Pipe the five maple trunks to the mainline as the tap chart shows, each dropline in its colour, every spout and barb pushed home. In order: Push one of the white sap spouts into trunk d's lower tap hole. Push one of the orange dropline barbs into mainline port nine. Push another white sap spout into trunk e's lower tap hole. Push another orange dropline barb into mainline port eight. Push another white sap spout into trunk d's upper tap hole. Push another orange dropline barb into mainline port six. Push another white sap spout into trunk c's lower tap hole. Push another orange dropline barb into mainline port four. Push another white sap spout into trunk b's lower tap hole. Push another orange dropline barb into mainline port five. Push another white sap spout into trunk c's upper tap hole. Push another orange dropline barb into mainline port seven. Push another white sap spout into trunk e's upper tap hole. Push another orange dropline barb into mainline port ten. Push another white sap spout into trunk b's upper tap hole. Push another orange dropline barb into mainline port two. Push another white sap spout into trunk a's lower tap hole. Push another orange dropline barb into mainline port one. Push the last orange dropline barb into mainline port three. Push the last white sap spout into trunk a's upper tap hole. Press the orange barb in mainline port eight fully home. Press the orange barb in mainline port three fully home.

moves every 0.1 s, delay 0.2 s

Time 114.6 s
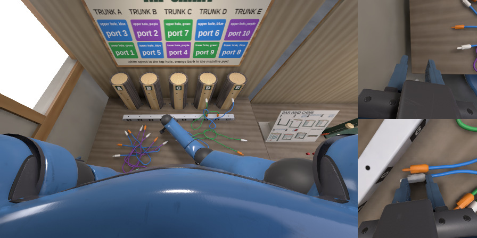C562 R493718348521594527578500438031e530643274 L362662275477584550592536483036e446650243 E500562

R499500498500499500504
R495500494500496500500
R492500490500494500500
R491500489500494500500
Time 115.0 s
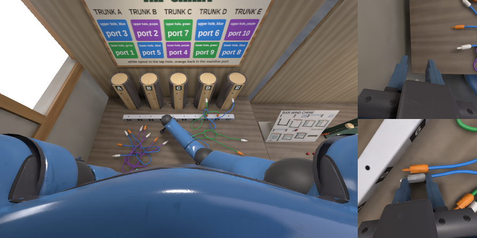C562 R493718348521594527578500438031e531643273 L362662275477584550592536483036e446650243 E500562

R492499490500494500500
R493499491500495500500
R495500494500496500513
hold
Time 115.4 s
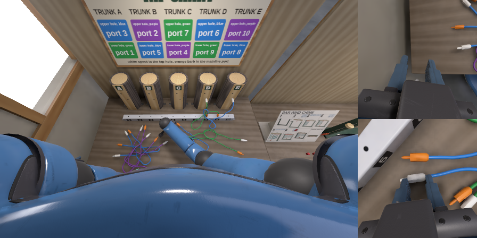C562 R489718344519594529584500445031e531644270 L362662275477584550592536483036e446650243 E500562

hold
hold
R499495499
R498487497
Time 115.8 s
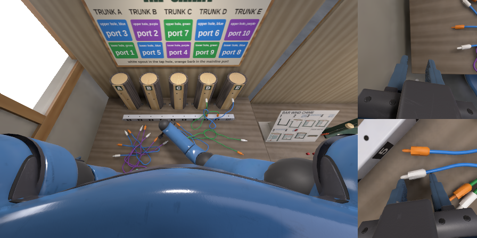C562 R488718342518594530586500448044e532644269 L362662275477584550592536483036e446650243 E500562

R497479496
R497473494
R497474494
R498480496
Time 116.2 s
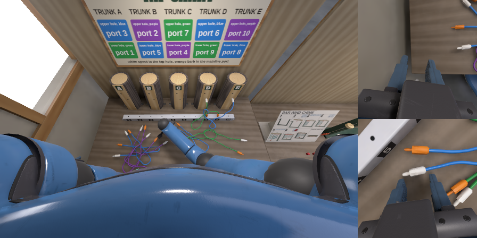C562 R487713341517594530586500448044e532645267 L362662275477584550592536483036e446650243 E500562

R499488498
hold
hold
hold
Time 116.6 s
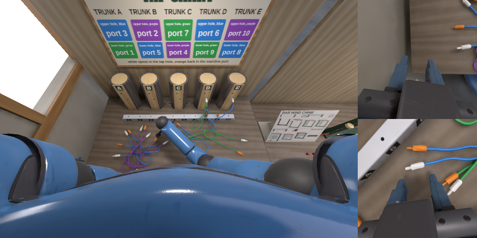C562 R486704339517594530586500448044e533646266 L362662275477584550592536483036e446650244 E500562

hold
R500500500499496501497
R501500501498490501500
R503500502497484501500
R503500502497479502500
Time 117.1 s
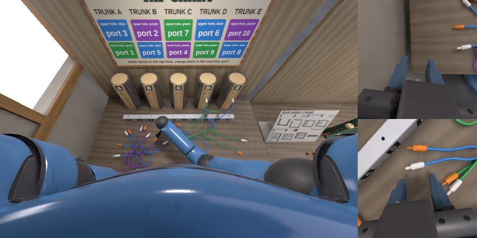C562 R486704339516594529587500451044e534646266 L362662275477584550592536483036e446650243 E500562

R503500503497476503500
R504500503498474503500
R504500503499474503500
R503500503500474503500
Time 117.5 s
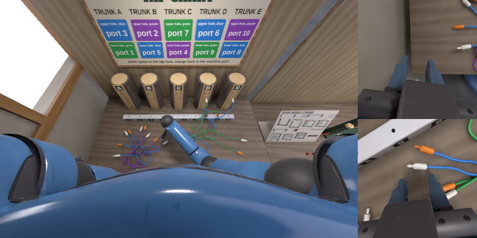C562 R487704340505596528598501479041e538647264 L362662275477584550592536483036e446650243 E500562

R503500503501474503497
R503499502502473503500
R503499502503473503500
R503500503504474503500
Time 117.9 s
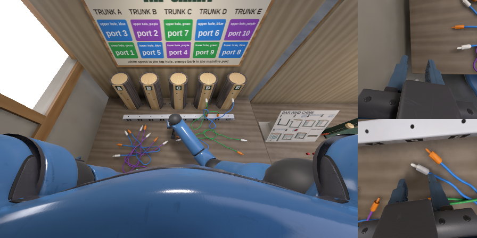C562 R489704341489596527598506519041e542648262 L362662275477584550592536483036e446650243 E500562

R504500503505475503500
R504499503506475503500
R503499503507474504500
R503499502507475504500
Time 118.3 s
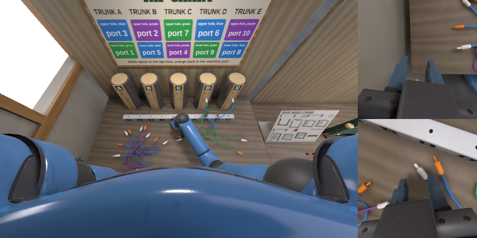C562 R490704343474593525583508556038e546649259 L362662275477584550592536483036e446650243 E500562

R503499502507478503497
R503499502508481503497
R502500501506486502497
R501500501504491501500
